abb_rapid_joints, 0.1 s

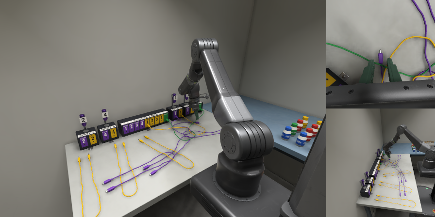R joints 20 61 68 -13 56 119, 587 -302 56, -13 -15 -98, -75 66 0, 27. Torso joints 495. Base. Camera -173 452 585, 78 -48 -40, -53 -85 -2
MoveAbsJ [19.9,61.0,67.5,-12.8,56.1,118.9], vmax, fine, tool0;
g_MoveTo 26.7;
Set_torso [495.4];
Set_base [0.0,0.0,0.0];

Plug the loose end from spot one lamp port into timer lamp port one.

MoveAbsJ [20.1,61.1,67.6,-12.8,55.8,118.8], vmax, fine, tool0;
Set_base [0.0,0.1,0.0];
